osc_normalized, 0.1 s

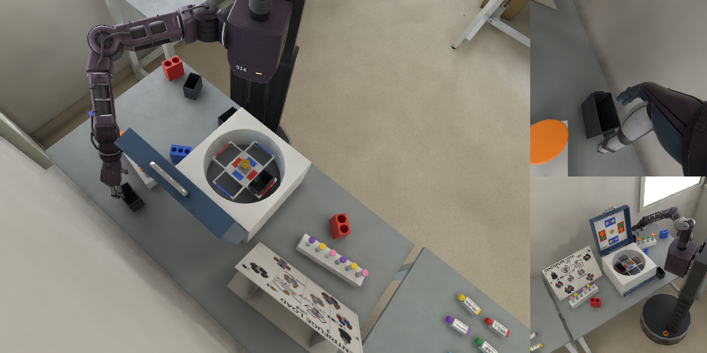R 574 -309 848, -1 2 -100, 98 21 0, 74, tips 13 -4 105, 20 82 105, 5 83 105, -9 33 56, -18 33 50. Base. Camera 860 171 1932, -39 -2 -92, -27 96 10

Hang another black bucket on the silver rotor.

[0.012, 0.009, -0.008, 0.005, 0.003, -0.105, -0.84, 0.000, 0.000, 0.000, 0.000, 0.000, 0.000, 0.000, 0.000, 0.000, 0.000, 0.000, 0.000, 0.000, 0.000, 0.000, 0.000, 0.000, 0.000]
